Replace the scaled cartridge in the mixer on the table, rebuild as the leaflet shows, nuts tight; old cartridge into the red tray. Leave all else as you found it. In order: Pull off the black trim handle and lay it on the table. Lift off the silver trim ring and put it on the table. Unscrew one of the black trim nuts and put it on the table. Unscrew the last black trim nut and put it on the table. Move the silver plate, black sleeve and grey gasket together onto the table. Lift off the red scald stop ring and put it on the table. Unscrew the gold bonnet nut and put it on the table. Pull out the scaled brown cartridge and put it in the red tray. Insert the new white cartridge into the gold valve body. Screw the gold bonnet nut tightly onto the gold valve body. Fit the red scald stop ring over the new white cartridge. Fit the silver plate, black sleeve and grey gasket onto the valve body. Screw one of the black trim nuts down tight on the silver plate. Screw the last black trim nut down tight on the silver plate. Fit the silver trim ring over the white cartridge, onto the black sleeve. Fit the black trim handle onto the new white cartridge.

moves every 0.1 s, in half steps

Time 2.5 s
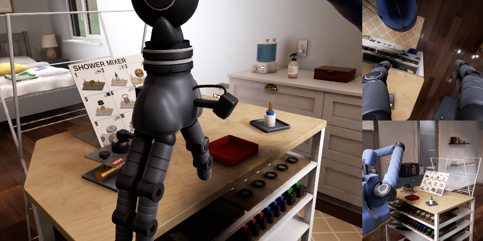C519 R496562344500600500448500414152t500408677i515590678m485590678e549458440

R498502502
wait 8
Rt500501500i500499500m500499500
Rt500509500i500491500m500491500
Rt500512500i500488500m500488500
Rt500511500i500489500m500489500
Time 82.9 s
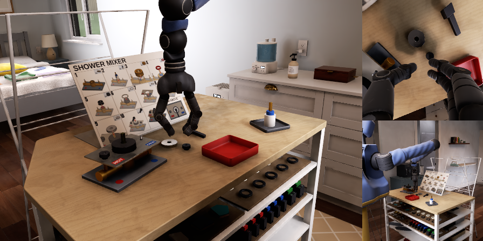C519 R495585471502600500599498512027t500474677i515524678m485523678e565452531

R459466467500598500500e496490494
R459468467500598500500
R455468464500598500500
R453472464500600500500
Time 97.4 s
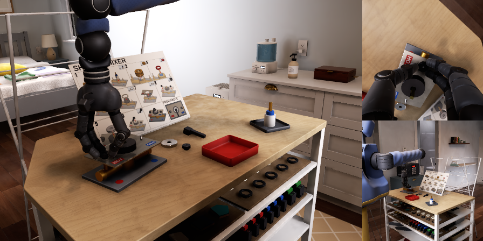C519 R449583432498600501403497526016t500478676i515517678m485516678e532476494

R496506500t500506498i500497498m500496498
Rt500511497i500493497m500493497
Rt500511497
R496504500500480500500e508472510
R496504500500442500500m500493497
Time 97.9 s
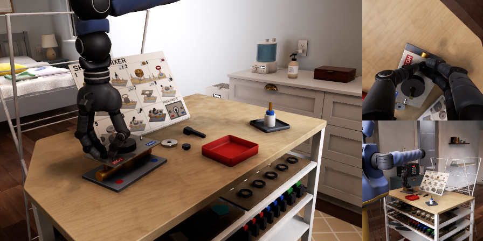C519 R449583433498600501402497521013t500480676i515516677m485515678e532475494

R496504500500410500500i500493498e510452510
R496504502500398498500t500511496i500492497m500492497
R496504500500396498500t500512495i500490496m500491496
R494504500500396500500t500513495m500490496e510444504
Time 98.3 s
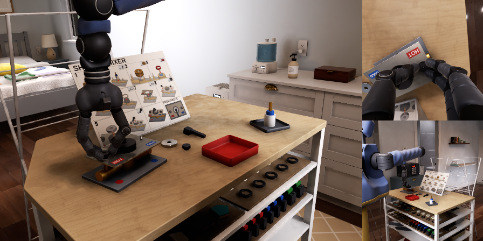C519 R449583433498600499412498453012t500481676i515516677m485515678e532469494

R494504502500398500500
R496504500500398498500
R494504500500398498500e506442492
R494504500500398500500
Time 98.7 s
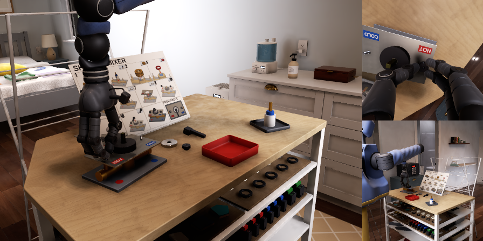C519 R448583433499600498468498405012t500481676i515516677m485515677e531461490

R494504500500398500500e506436486
R494504500500396500500
R494504498500394498500
R494504498500392498500e505432470
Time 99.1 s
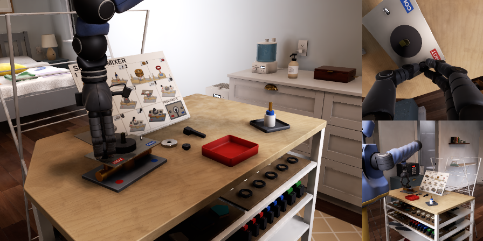C519 R448583433501600498543497410012t500481676i515516677m485515677e530453484

R494504498500392500500
R496504498500392500500
R496506498500390500500e507428460
R496506498500390500500
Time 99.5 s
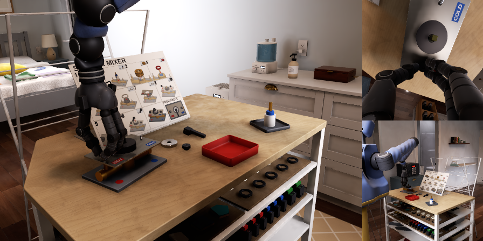C519 R448583433503600499595497468012t500481676i515516677m485515677e529443475

R496504496502388500500
R496504498500386500500
R496504498500386500500e512426446
R498504498500388500500
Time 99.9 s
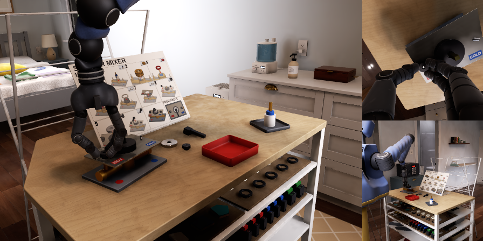C519 R448583432502600501587497549012t500481676i515516677m485515677e528434463

R498504498500388500500
R498506498500388500500
R498504498500394500500e515448466
R498504500500400500500e516458489
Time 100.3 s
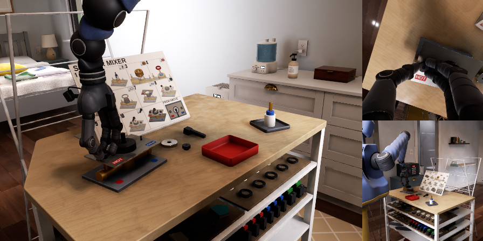C519 R448583432501600503525497597012t500482676i515516677m485515677e529427453

R498506500500402500500e516464501
R498504500500402500500e516464503
R498504500500426500500e516466503
R496506500500466500500
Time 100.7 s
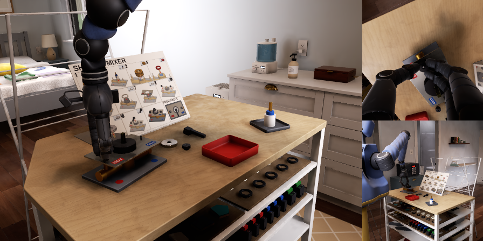C519 R449583432499600502461497592012t500481676i515516677m485515677e529426454

hold
hold
Rt500509497i500493498m500493498e514476508
R494504498500506500500t500503499i500498499m500498499e513480516
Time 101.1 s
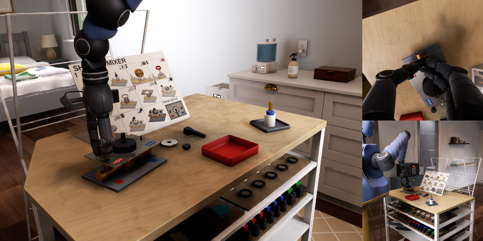C519 R449583432499600502457497590012t500481676i515516677m485515677e529427455

R494500500500512500500t500499500i500501500m500501500e513484528
R494496500500520500500t500498500i500502500m500502500e515488541
R494490500500530500500t500497500i500503500m500503500
R496488500500542498500t500496500i500504500m500503500
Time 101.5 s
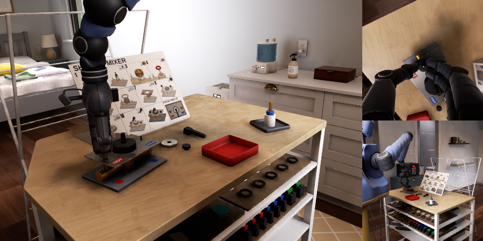C519 R448582432499600502470497595016t500479676i515518678m485518678e530429461

R496492500500566498500t500498500m500504500
R494500498500590500500t500498500i500503500m500504500
R494506502500604500500t500499500
R494506502500606500500i500502500m500502500
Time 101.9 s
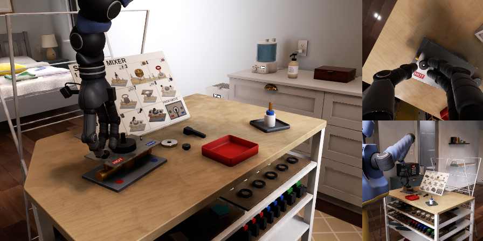C519 R448580432501600503530497595023t500476676i515522678m485522678e529435468

R496506502500604500500t500499500
R496504500500604500500m500501500e511514542
R494504502500604500500
R496504500500604498500
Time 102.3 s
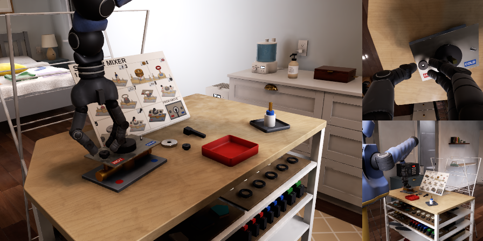C519 R448580432502600501588498548025t500475676i515523678m485523678e529444477

R496506502500604498500
R496506502500606500500e513520542
R496506502500606500500
R496504502500604500500
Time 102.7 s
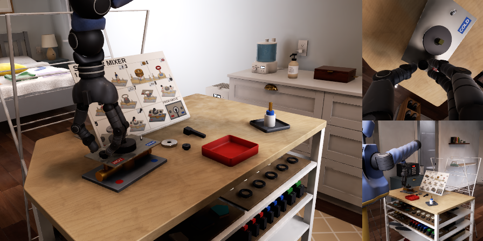C519 R448580433502600499596498473025t500475676i515523678m485523678e530454484

R498506500500604498500
R498506500500604498500e515516537
R496506500500602500500
R496504500500602500500
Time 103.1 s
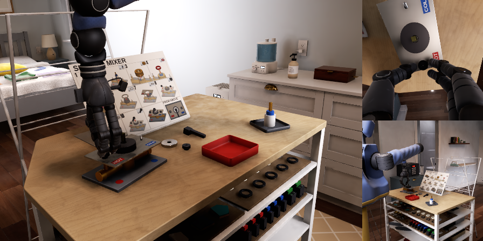C519 R448580433501600498551497414025t500475676i515523678m485523678e531462490

R498504500500602500500
R498504500500600500500
R498506498500600500500e511514524
R498506498500600498500
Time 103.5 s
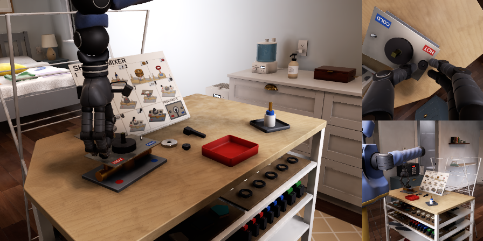C519 R448580433499600498479497402026t500475676i515523678m485523678e532470494

R498504500500600498500
R496506498500598500500
R496506498500600500500e509512518
R498506498500600500500
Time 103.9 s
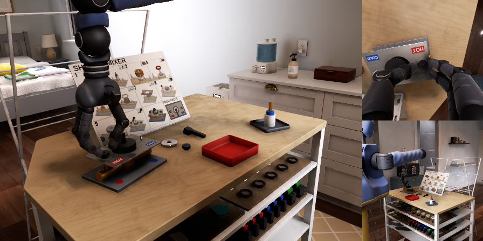C519 R448580433498600499419498442026t500475676i515523678m485523678e533477496

R496504498500598500500
R496504496500598500500
R496510496500588500500e502496510
R496522496500566500500e504472506
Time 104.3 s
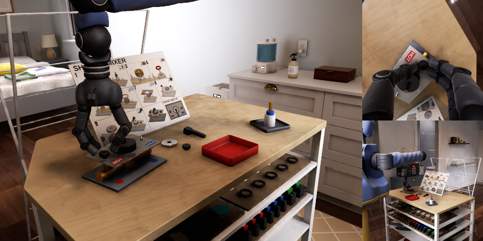C519 R449581433497600500400497508026t500475676i515523678m485523678e533482496

R494524498500540500500e504456504
R496516498500518500500
hold
hold
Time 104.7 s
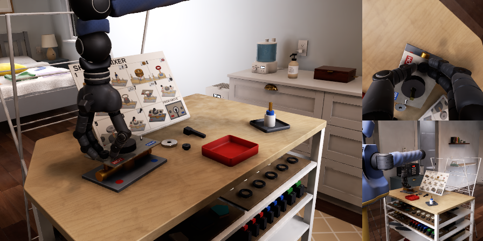C519 R449583432497600501404497526026t500475676i515523678m485523678e532478495

hold
Rt500504500i500496500m500495500
Re506474508
Rt500504500
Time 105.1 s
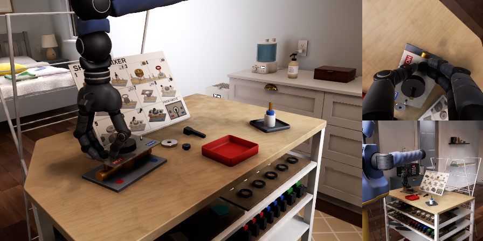C519 R449583432497600501403497526022t500477676i515522678m485522678e532477495

R496502500t500504500i500496500m500495500
Rt500499500i500496500m500495500
Rm500495500
Ri500499500m500500499
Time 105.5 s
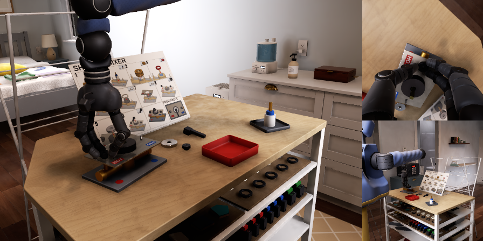C519 R449583432497600501403497526017t500478677i515517678m485516678e532477495

Rt500507498i500498499m500497498
Rt500512496i500494498m500493497
Rt500516494i500490496m500489496
R496504500500480500500t500513496i500491497m500491497e508472510
R494504500500442498500t500511496
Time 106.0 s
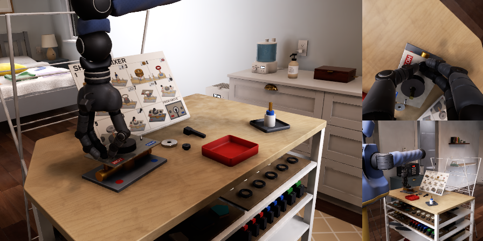C519 R449583432497600501403497525013t500481676i515516677m485515677e532476495

R494504500500410498500t500512496
R496504502500398500500t500513495i500491497m500491497e508448506
R496504502500396500500t500514495
R496504502500398500500
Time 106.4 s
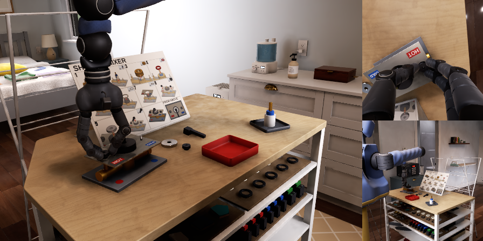C519 R449583433497600499412497453012t500481676i515516677m485515677e532469494

R494504500500396498500i500490496e506444496
R494504500500396498500
R494504500500398500500
R494504500500398500500e506440490
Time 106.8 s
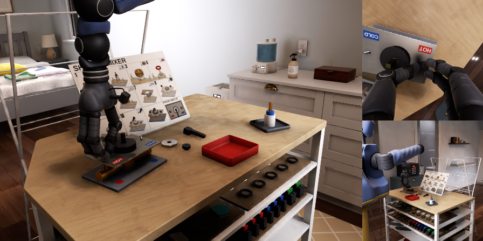C519 R448583433499600498468497405012t500481676i515516677m485515677e532462491

R494504500500396500500
R494504498500396498500
R494504498500396500500e503432474
R496504498500392500500
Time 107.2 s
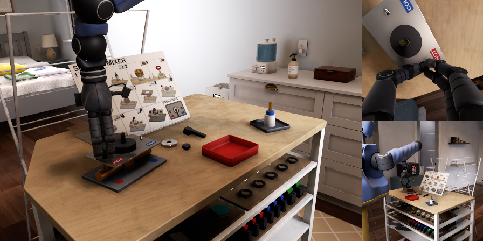C519 R448583433501600497542497409012t500481676i515516677m485515677e530453484

R496504498502392500500
R496504498502392500500
R496504498500388500500e507428460
R496504498500388500500
